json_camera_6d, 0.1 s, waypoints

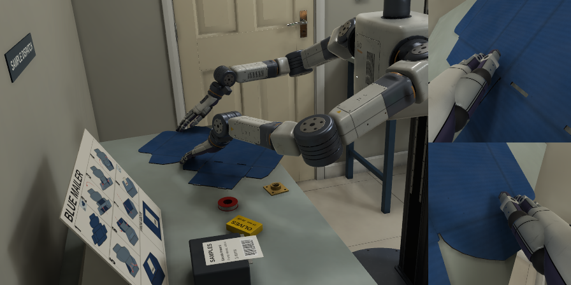R -33 -48 1796, 12 91 39, -97 19 -15, 30, tips 55 104 74, 26 143 96, 3 153 101, -18 145 97, -40 122 85. L -11 95 1469, 6 91 41, 70 25 -67, 30, tips 55 -104 75, 27 -143 97, 4 -153 102, -17 -145 97, -40 -123 86. Base. Camera 1440, -9 -92 -39
{"right": {"position": [-0.033, -0.048, 1.796], "rotation": [0.216, 0.357, -0.909, -0.969, 0.193, -0.154], "gripper": 0.030, "thumb": [0.055, 0.104, 0.074], "index": [0.026, 0.143, 0.096], "middle": [0.003, 0.153, 0.101], "ring": [-0.018, 0.145, 0.097], "little": [-0.040, 0.122, 0.085]}, "left": {"position": [-0.011, 0.095, 1.469], "rotation": [0.707, -0.327, 0.627, 0.704, 0.247, -0.666], "gripper": 0.030, "thumb": [0.055, -0.104, 0.075], "index": [0.027, -0.143, 0.097], "middle": [0.004, -0.153, 0.102], "ring": [-0.017, -0.145, 0.097], "little": [-0.040, -0.123, 0.086]}, "base": [0.000, 0.000, 0.000]}

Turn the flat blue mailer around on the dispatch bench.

{"right": {"position": [-0.059, -0.029, 1.766], "rotation": [0.283, 0.350, -0.893, -0.954, 0.199, -0.224], "gripper": 0.031, "thumb": [0.055, 0.104, 0.074], "index": [0.026, 0.144, 0.096], "middle": [0.004, 0.152, 0.103], "ring": [-0.018, 0.145, 0.098], "little": [-0.040, 0.123, 0.084]}, "left": {"position": [0.034, 0.096, 1.445], "rotation": [0.706, -0.333, 0.625, 0.699, 0.182, -0.692], "gripper": 0.029, "thumb": [0.055, -0.104, 0.075], "index": [0.027, -0.143, 0.097], "middle": [0.006, -0.151, 0.104], "ring": [-0.017, -0.145, 0.097], "little": [-0.040, -0.123, 0.086]}, "base": [0.000, 0.000, 0.000]}
